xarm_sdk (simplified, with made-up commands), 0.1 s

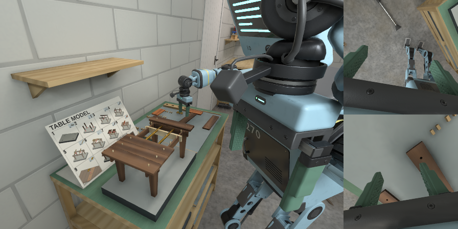R 247 -543 122, 0 1 -100, 33 -95 -1, 65. L 400 318 440, 0 0 -100, 0 -100 0, 110. Base. Camera 573 490 621, -21 -88 -43, -97 22 1
right.set_servo_cartesian([246.7, -543.4, 122.1, -179.5, 0.0, 19.0])
right.set_gripper_position(503)
left.set_servo_cartesian([399.9, 318.2, 439.7, 179.8, 0.1, 0.2])
left.set_gripper_position(850)
base.move(0.0, 0.0, 0.0)

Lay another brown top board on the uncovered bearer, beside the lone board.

right.set_servo_cartesian([225.5, -582.6, 95.2, -179.8, -0.1, 28.0])
left.set_servo_cartesian([400.3, 318.1, 439.7, 179.8, 0.1, 0.2])
base.move(0.1, 0.0, 0.0)
